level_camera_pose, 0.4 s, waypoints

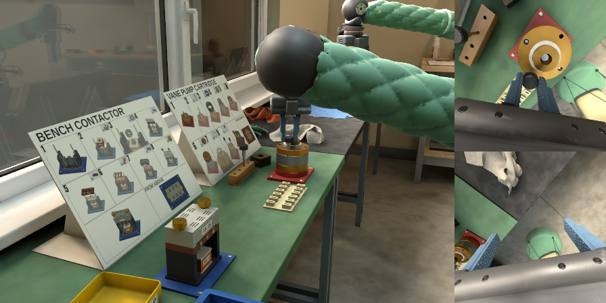R 438 193 1558, 0 100 -1, 87 0 49, 110. L 177 341 1214, 0 100 0, 100 0 1, 24. Camera 474, 0 30 95, 100 1 0
R609548640500600499587500549110 L544585554500600500600500501024

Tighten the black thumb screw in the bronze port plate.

R610548640 L544585554500600500562500422000
